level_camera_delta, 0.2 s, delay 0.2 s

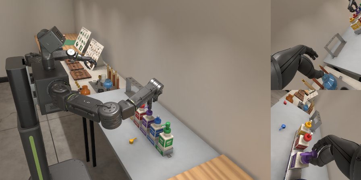R 110 635 1043, 0 100 0, 3 0 100, 22, tips 12 19 105, 20 53 106, 5 54 105, -8 35 51, -18 34 45. L -338 626 1630, 53 85 -2, -85 53 3, 45, tips 12 -11 104, 20 -68 105, 5 -68 106, -8 -34 55, -18 -33 50. Base. Camera 829, 2 45 89, 100 -4 0

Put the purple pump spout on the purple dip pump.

R501491500500499500514t500495500i500510500m500508500r500499503l500500500 L500500500500500500501t500500500i500501500r500500500l500500500 B500500500
